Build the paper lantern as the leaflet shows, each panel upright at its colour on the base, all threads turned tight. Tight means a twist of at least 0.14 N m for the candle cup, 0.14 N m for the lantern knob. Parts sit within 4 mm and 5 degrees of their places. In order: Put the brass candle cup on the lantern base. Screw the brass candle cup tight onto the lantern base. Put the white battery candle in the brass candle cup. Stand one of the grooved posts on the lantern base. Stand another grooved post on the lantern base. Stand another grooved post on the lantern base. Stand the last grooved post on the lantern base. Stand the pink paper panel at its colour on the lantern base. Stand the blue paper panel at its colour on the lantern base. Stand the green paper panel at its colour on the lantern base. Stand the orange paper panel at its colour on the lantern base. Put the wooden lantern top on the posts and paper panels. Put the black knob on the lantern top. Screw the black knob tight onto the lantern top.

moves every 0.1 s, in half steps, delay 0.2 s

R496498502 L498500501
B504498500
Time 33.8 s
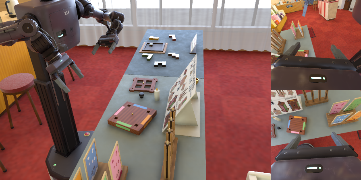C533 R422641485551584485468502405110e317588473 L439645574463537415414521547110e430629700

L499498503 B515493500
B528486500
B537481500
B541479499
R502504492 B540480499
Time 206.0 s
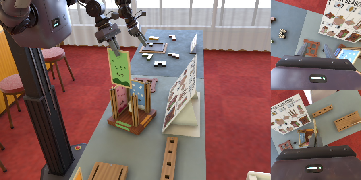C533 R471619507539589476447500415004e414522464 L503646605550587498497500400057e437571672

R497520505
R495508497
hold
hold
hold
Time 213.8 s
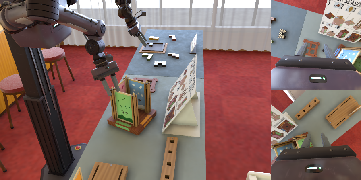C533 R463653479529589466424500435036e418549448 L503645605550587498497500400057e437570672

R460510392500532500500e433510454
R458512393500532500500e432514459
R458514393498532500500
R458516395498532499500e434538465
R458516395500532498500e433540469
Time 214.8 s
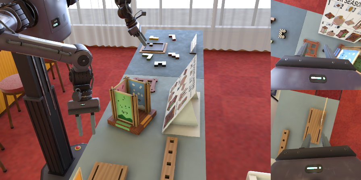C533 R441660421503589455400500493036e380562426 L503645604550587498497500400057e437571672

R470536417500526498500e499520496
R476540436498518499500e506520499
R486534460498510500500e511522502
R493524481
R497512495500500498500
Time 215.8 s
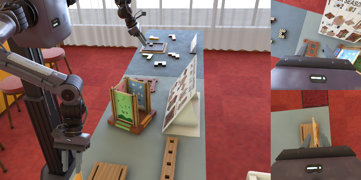C533 R432672393491589456402500521036e375570425 L502645604550587498497500400057e437570672

R499498502
R499498504
hold
R499498504
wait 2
R497508497
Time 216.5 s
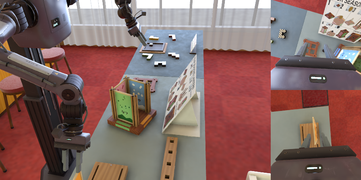C533 R432672394491589456402500521036e376570425 L503645604550587498497500400057e437570672

R496522491
R496532484
R496538483
R494536483
R495528487e513516503
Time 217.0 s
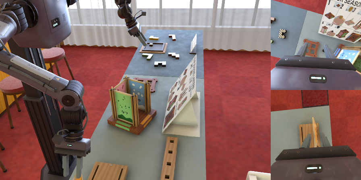C533 R432678391491589456402500521036e377571425 L503645604550587498497500400057e437570672

R494518491500500500500e511516503
R497512495e509510502
hold
hold
hold
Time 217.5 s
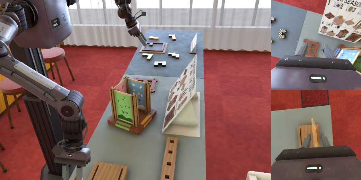C533 R431685388490589456402500521036e380575426 L503645604550587498497500400057e437571672

R499498502500500500464
hold
hold
hold
hold
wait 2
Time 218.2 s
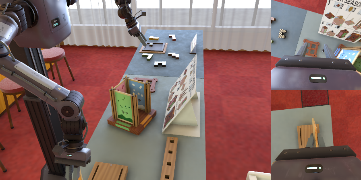C533 R431685388490589456402500521006e380575426 L503645604550587498497500400057e437570672

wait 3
R498490500
R498480500
R497466503
R499454504
R503440505500496500500
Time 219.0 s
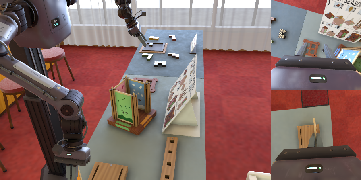C533 R431683388490589456402500521004e379574425 L503645604550587498497500400057e437570672

R511432510500490500500
R524428521500482500500
R536428530500474502500
R542432537498468500500
R545438541498466500500
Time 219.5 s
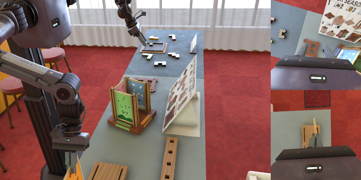C533 R434667390494589455401500513004e372570425 L502645604550587498497500400057e437570672

R545442543500466500500
R544444547500466500500
R545444551500466500500
R546444555500466500500
R547446559500468500500e521482503
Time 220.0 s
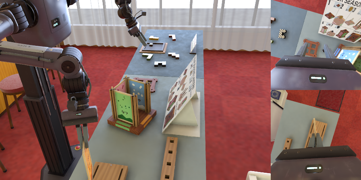C533 R447650401508589455402500482004e370567424 L503645604550587498497500400057e437570672

R548448562500468500500e528478504
R547448565500468500500e532478505
R545450567502466500500e528476506
R544452570502466500500e533468509
R542454572500468500500e533460510
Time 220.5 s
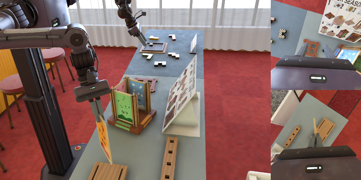C533 R460636417522589460412500452004e375562425 L503645604550587498497500400057e437571672

R542456572500468500500e536464512
R541456575500466500500e536466514
R537460577500466500500e533460517
R535464576500468500500e533460519
R533466576500468500500
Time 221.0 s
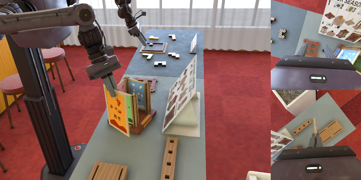C533 R472623437533589469432500427004e383553428 L503645604550587498497500400057e437571672

R531468577502466500500
R527472576502466500500
R525474576500468500500
R524478574500468498500
R522480573501466498500e527484518
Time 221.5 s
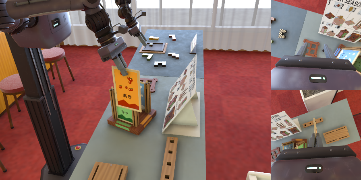C533 R482615458541589481458500409004e391546432 L503645605550587498497500400057e437571672

R519482571502466500500
R517484570500468500500
R514488569500468500500
R512492565502466500500
R511494561502466500500
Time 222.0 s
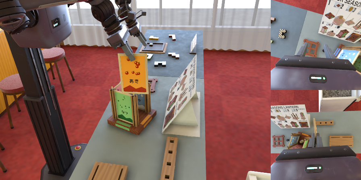C533 R488610478545589494488500401004e399542437 L503645605550587498497500400057e437571672

R508496560500468500500
R505500556500468500500e523494517
R505502554502466500500e520498514
R504504550500466500500e519500512
R501506547500468500500
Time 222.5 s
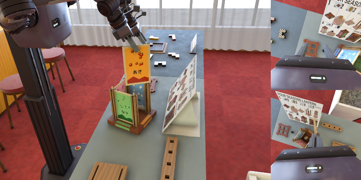C533 R492609495544589509519500402004e405540441 L503646605550587498497500400057e437571672

R500508543502468500500
R501510539501466498500
R500514535500466498500
R497516532500468500500
R496516528500468500500
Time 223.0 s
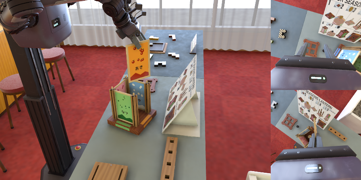C533 R493611508539589522549500413004e409541444 L503646605550587498497500400057e437571672

R498518525500466500500
R497524523502464500500
R494530520502466500500
R495532514500472500500
R496530509500478500500
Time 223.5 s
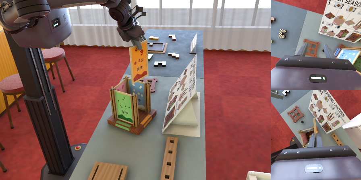C533 R494617517530589534575500433004e414544446 L503646605550587498497500400057e437571672

R495528505500486500500
R496520501
R496508499
hold
hold
